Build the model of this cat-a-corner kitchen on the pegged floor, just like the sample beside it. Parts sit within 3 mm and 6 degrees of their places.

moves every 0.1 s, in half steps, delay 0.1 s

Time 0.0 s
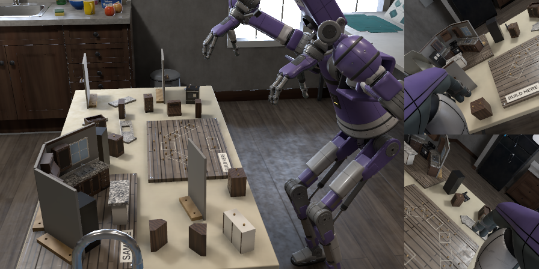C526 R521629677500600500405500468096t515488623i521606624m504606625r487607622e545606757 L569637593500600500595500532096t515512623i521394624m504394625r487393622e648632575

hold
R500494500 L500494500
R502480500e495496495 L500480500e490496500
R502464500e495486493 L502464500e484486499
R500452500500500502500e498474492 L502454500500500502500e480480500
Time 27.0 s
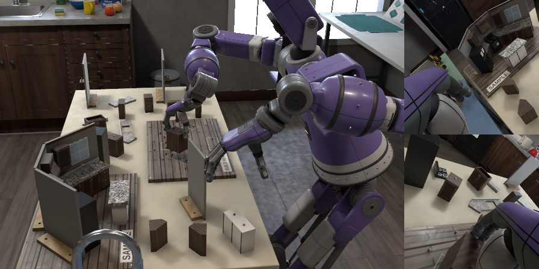C526 R481682618500600500422500562053t515512625i524580626m506580625r490542556e506616674 L521635475500600499600500493096t515512623i521394624m504394625r487393622e617602470

hold
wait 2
R500500500
R500502498500498500500
R500506498
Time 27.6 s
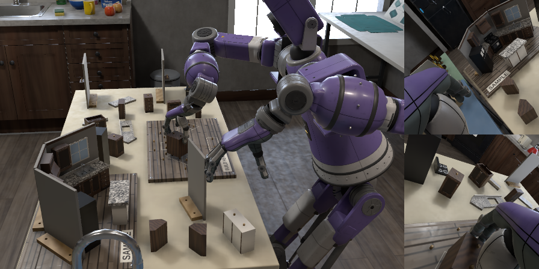C526 R481685618500600501422500562053t515512625i524580626m506580625r490542556e506618674 L521635475500600499600500493096t515512623i521394624m504394625r487393622e617602470

R500508498
R500510500
R500510500
R500510500
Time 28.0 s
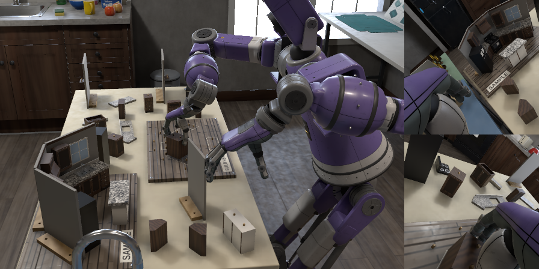C526 R481687617500600501421500561053t515513625i524580626m506580625r490542556e506619674 L521635475500600499600500493096t515512623i521394624m504394625r487393622e617602470

R500510500
R500508500
hold
hold
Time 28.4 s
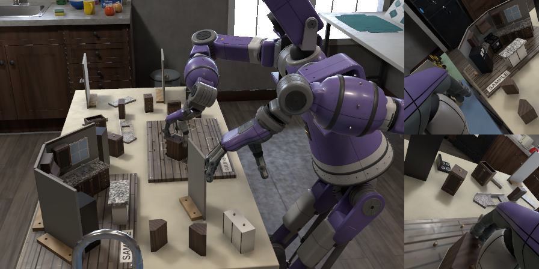C526 R480689617500600501421500561053t515512625i524580626m506580625r490542556e506620673 L521635475500600499600500493096t515512623i521394624m504394625r487393622e617602470

Rt500512499i500494500m500494499
R500500500t500499500i500499500m500499500
Ri500501500m500501500
R500498500t500499500i500502500m500502500
R500488500t500499500i500502500m500502500
R500476502t500498500i500503500m500503500
R501464504t500492500i500508500m500508500r500499503
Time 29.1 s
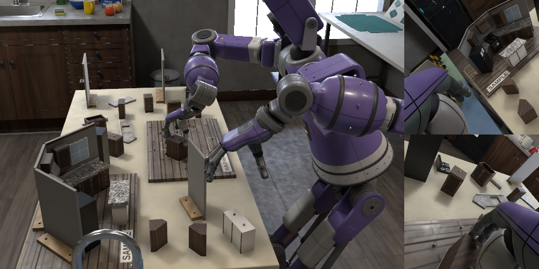C526 R480687617500600501421500561058t515510625i524583626m506583626r490542556e506619674 L521635475500600500600500493096t515512623i521394624m504394625r487393622e617602470

R498456509t500493500i500507500r500499505e506470511
R489458527500502500500t500496500r500499505
R483466550500506500500r500499506
R475474582500512500500r500499505
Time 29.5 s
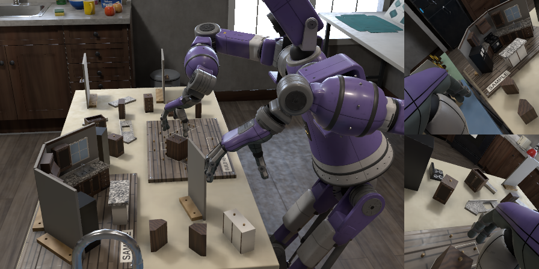C526 R479678622500600500422500562072t515503625i524590626m506590626r490541561e508614677 L521635475500600500600500493096t515512623i521394624m504394625r487393622e617602470

R465482606500518500500e556490571
R461490617500522500500e559494566
R460496620500524500500e561500562
R460500624500524500500e556504550
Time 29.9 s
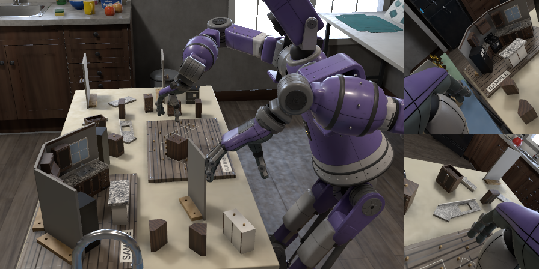C526 R472675644500600500431500573071t515504625i524590626m506590626r490540566e519612691 L521635475500600500600500493096t515512623i521394624m504394625r487393622e617602470

R459500624500526502500e548504540
R460500620500524502500e541504531
R460498622502524502500
R462500619502524500500
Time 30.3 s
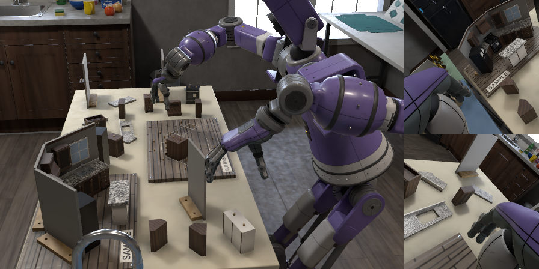C526 R463675672500600500446501584071t515504625i524590626m506590626r490540566e531613701 L521635475500600500600500493096t515512623i521394624m504394625r487393622e617602470

R460502622500524500500
R460502620500524502500
R460502622500526502500e493496495
R459506618502524502500
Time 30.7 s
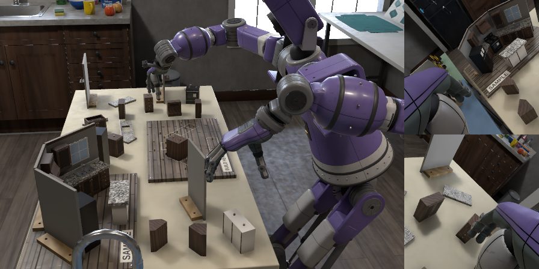C526 R455675699501600499463501593071t515504625i524590626m506590626r490540566e534615703 L521635475500600500600500493096t515512623i521394624m504394625r487393622e617602470

R459512616502522502500
R464528600500518500500
R471534583500512502500
R482534544
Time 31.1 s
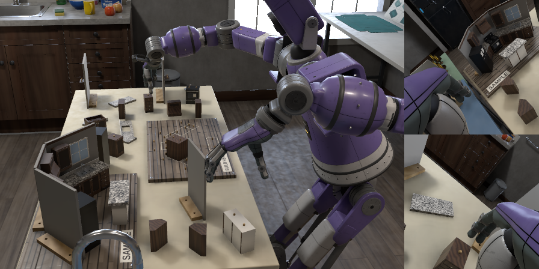C526 R447679723501600499478501597071t515504625i524590626m506590626r490540566e528616699 L521635475500600499600500493096t515512623i521394624m504394625r487393622e617602470

R490530514
R496518499
hold
R500502498
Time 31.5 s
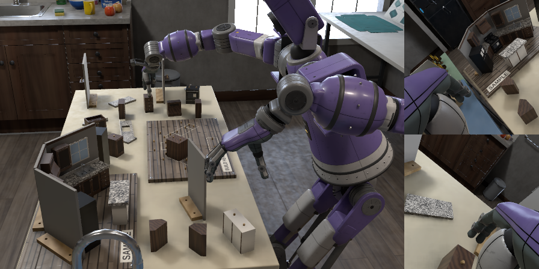C526 R446684727500600499478500598071t515504625i524590626m506590626r490540566e525619697 L521635475500600499600500493096t515512623i521394624m504394625r487393622e617602470

hold
hold
hold
R500508500t500504500i500497500m500495500
R500516500
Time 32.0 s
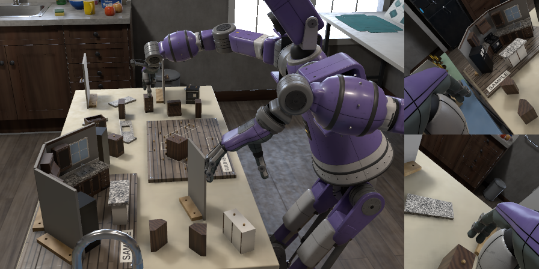C526 R446684727500600500478500598071t515504625i524590626m506590626r490540566e525619697 L521635475500600499600500493096t515512623i521394624m504394625r487393622e617602470

R500526500i500497500m500495500
R500532500t500504500i500497500m500495500
R500528498i500497500m500495500
R500520498t500504500i500496500m500495500
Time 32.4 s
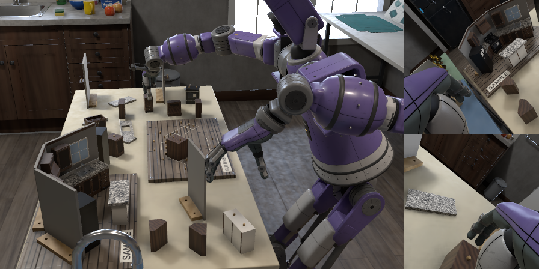C526 R446689727500600500478500598063t515508625i524587626m506584626r490540566e525621696 L521635475500600500600500493096t515512623i521394624m504394625r487393622e617602470

Rt500504500i500496500m500495500
Ri500496500m500495500
Rt500504500i500496500m500494500
Rt500504500i500495500m500494500
